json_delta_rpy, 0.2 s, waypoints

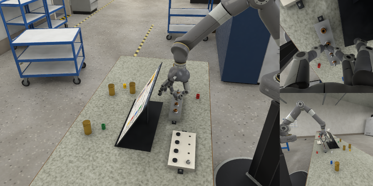R 488 -325 126, 0 0 -100, 47 -88 0, 7, tips 0 -18 175, 30 95 176, 0 12 178, -30 94 176. Base. Camera 1185 576 854, -39 -75 -54, -88 47 -2

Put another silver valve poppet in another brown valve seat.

{"arm": {"position": {"x": -6.4, "y": -12.4, "z": -0.1}, "rotation": {"roll": -0.2, "pitch": 0.2, "yaw": -0.1}, "grip": 0.00, "thumb": {"thumb_x": 0.0, "thumb_y": 7.3, "thumb_z": -2.5}, "index": {"index_x": 0.0, "index_y": -0.4, "index_z": 0.2}, "middle": {"middle_x": 0.0, "middle_y": -11.7, "middle_z": -4.8}, "ring": {"ring_x": 0.0, "ring_y": 0.1, "ring_z": -0.1}}, "base": {"forward": -0.2, "left": 0.0, "turn_left": 0.0}}
